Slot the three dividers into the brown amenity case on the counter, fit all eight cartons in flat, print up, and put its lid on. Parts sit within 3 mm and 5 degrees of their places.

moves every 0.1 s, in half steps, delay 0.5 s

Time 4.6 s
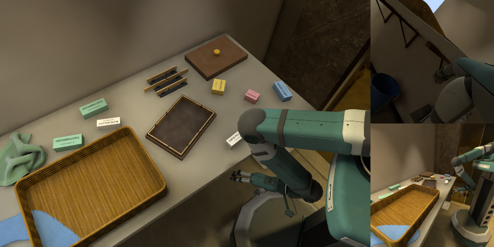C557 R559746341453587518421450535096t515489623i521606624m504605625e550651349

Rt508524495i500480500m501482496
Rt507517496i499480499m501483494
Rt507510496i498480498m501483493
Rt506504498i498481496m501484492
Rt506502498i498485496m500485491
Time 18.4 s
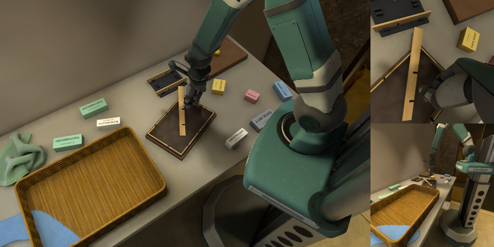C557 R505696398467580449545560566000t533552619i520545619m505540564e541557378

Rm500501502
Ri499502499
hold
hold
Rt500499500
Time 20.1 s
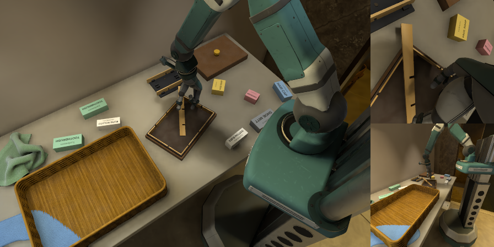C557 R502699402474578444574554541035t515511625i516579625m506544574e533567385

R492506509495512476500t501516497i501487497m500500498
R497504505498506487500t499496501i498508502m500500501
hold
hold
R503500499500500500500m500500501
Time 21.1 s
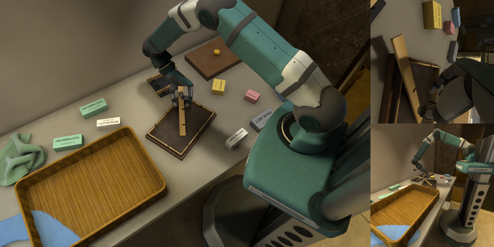C557 R497703408494578438599511505017t515525624i515569625m506544574e520593395

R502524501
R500526500
R500522500
R501516498
R500512500
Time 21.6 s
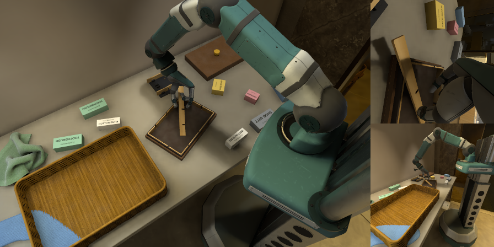C557 R498705408490580441599516506019t515523624i515570625m506544574e521591395

R497508501
hold
R501502498
hold
hold
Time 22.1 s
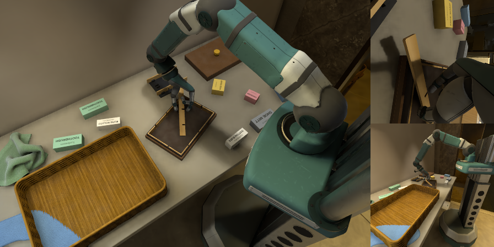C557 R498710408490580441599516506019t515523624i515570625m506544574e520594396

hold
Rt500510500i500490500
Rt501504500i501496500m500500499
Rt500503500i500496500m499500500
Rt500503500i500496500m499500500
hold
Ri500496500m501500500
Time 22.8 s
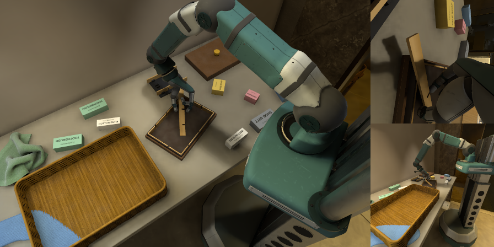C557 R498711408490580441598516506019t515523624i515570625m506544574e520595396

Rt500501500i500497499
Rt501505498i501493497m501500497
Rt501506498
Rt501508498i501493498m500500497
R500490500m500500497
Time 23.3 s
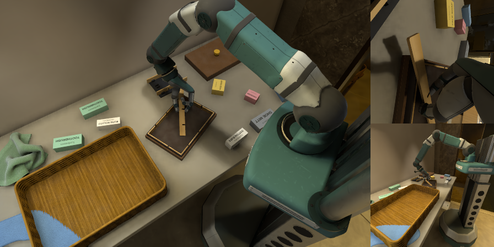C557 R498711408490580441598516506010t515529624i515563626m506543574e520595396

R500472500m500500497
R497458496500498500500m500500497
R492454486499496497500
R482464474497494494500m500500497
R474484460495490488500
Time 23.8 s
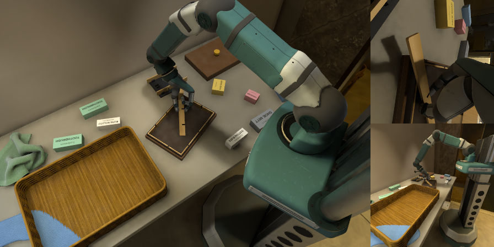C557 R498711408490580441598516506009t515529624i515562625m507544571e520595396

R467500452493488484500
R465508448493486484500m500501498
R467508449494486485500
R469508448495486484500
R471508449495488484500
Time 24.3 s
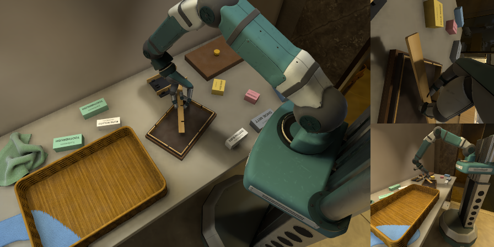C557 R496702405493580440599514508008t515530624i515562625m507544568e520589393

R471508449497486485500
R477508455498488487500
R484510463499490490500
R491508479498494495500
R498504492499498497500
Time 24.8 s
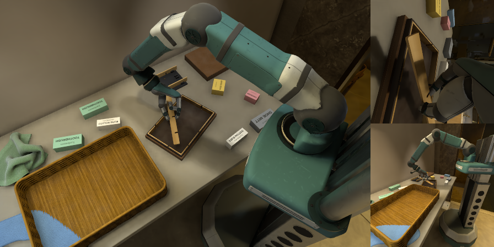C557 R488703391512577437598501520009t515530624i515562625m507545565e510598384

hold
hold
R499500502
hold
hold
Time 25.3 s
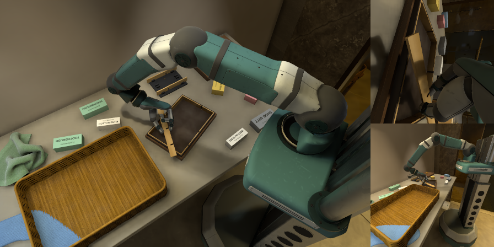C557 R483705380526574437595491529009t515530624i515562625m507545565e504606377

R501504498497498505500
R502508497497496510500
R501510498498496508500
R500512500
R500512500
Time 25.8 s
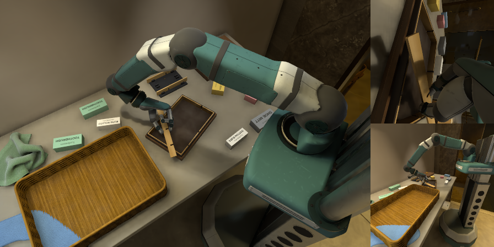C557 R483705380526573437595491529009t515530624i515562625m507545565e504607377

R502510501
R502506501
R500504500
hold
hold
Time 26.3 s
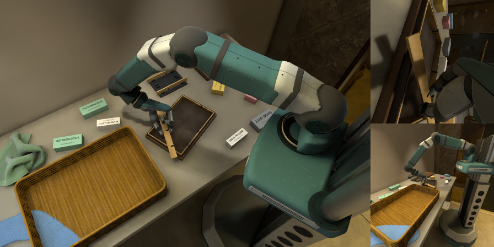C557 R483707380524573437595496531009t515530624i515562625m507545565e504606376

hold
Rt500503499i501496499
Rt499500500i500500501
Rt500498500i500502500
Rt500496500i500504500
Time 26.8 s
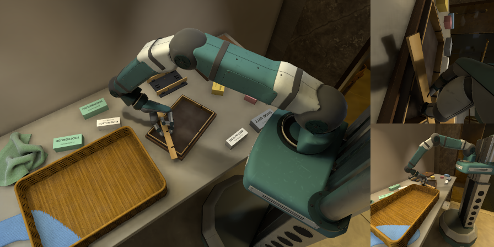C557 R483709380524573437595496531009t515530624i515562625m507545565e504607377

Rt501494500i500507499m500500502
Rt500495500m500499505
Rt500497500m499500504
Rm499500506
Rm499500505
Rm500500502
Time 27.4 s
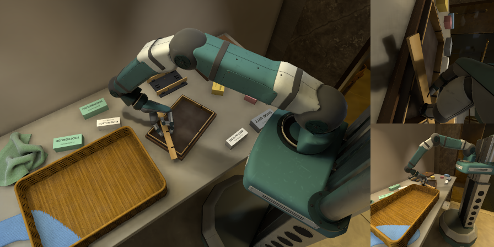C557 R483709380524573437595496531012t515528624i515564626m507545565e504607377

R500498500m500500502
R500494500m500500502
R502490501m500500502
R502486501
R500484500m500500501
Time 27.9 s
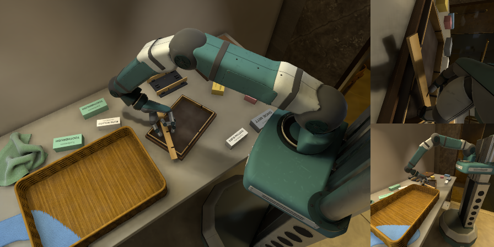C557 R483709380524573437595496531020t515523624i515571625m506544571e504607377

R500484500
R500488500
hold
hold
hold
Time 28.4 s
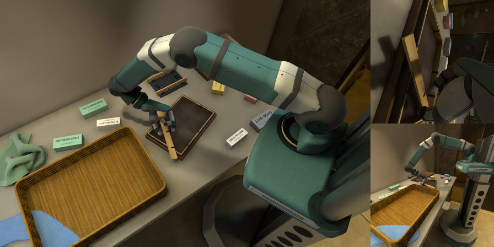C557 R483707380524574437595496531020t515523624i515571625m506544574e504606376

R503490499508502511500t500504500i500496500
R508480498517504523500
R512474495526508535500t500504500
R514480492531510543500i500498500
R514484492532512545500t501512497i501488497m500500498
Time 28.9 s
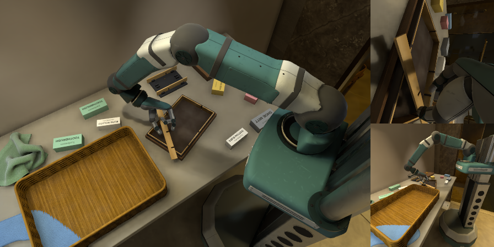C557 R483705380524573437595496531020t515523624i515571625m506544574e504604376

R514486492531514547500t500504499i500496499m500500499
R514486492529516546500t501513496i502487496m500500497
R515488490526516547500t500499501i500501501m500500501
R515492490525516549500t501506499i501494499m500500498
R514494492523516549500t499491503i498509503m500500502
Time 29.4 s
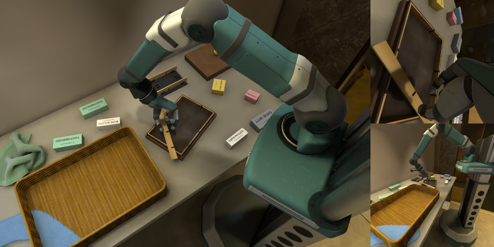C557 R485701380498587451595516526013t515527624i516567625m506544574e511584373

R513494493521516548500t499493502
R512498495517514544500
R508510498512510532500
R503520499506506517500i500501500
R500518500
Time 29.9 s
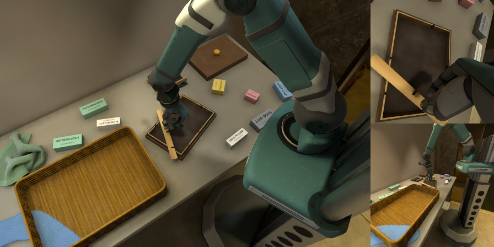C557 R487698378455586477584550522000t516536622i517557623m506544572e526563366

hold
hold
hold
R503512504e504514500
R504524505
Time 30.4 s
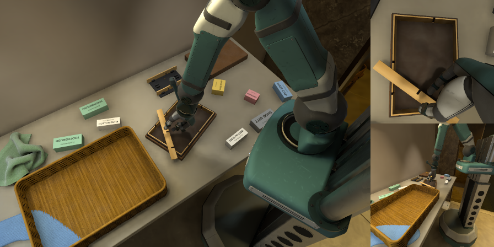C557 R488700378431572491569569521011t515529624i515565625m506544574e531558363

R505530503
R501528503
R500530500
R500526500
R498516499
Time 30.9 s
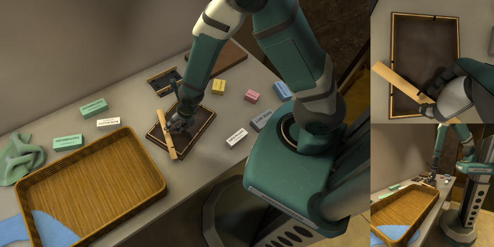C557 R489702378431572491569569521011t515528625i515565625m506544574e530560364

R496508500
R494504499
R490502497500498500500
R490500497
R492500498
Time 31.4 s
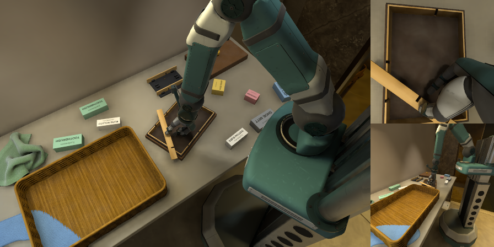C557 R489709379431572491569569521011t515528625i515565625m506544574e525566366

hold
hold
hold
Rt500506500i500495500
hold
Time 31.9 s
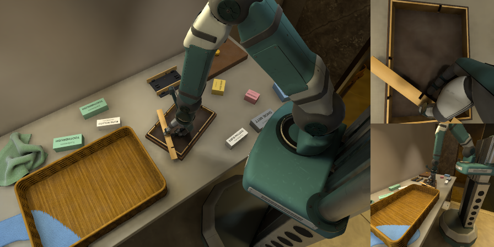C557 R487710378431572490569569522011t515528625i515565625m506544574e524567366

Ri500495500
Rt500505500i500494500
Rt500505500i501495500
Rt500500499i501494500
hold
Rt501507498i501494498m500500499
Rt501512497i501493497m500500497
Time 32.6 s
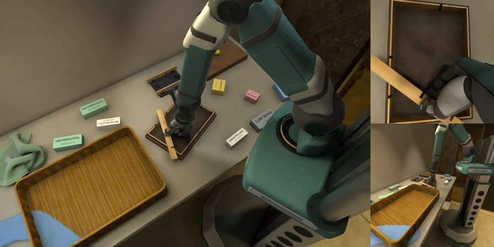C557 R486710378431572490569569522004t515533625i516561626m506544574e524567366

Rt501513497i501494497
Rt501512496i501494497m500500497
Rt501512496i501493497m500500497
Rt501513496i501492497m500500497
R502500501t501514496i501491497m500500497
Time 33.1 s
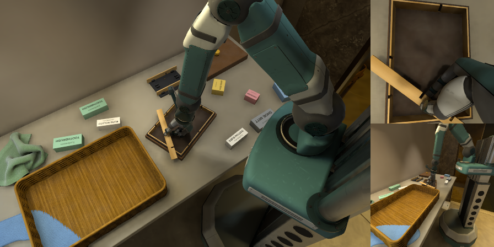C557 R486710378431572490569569522000t515534624i516555626m506544574e524567366

Rt502515495i502490496m500500497
R502498501
Rt502516494i502489495m500500497
R502498501
R502498501
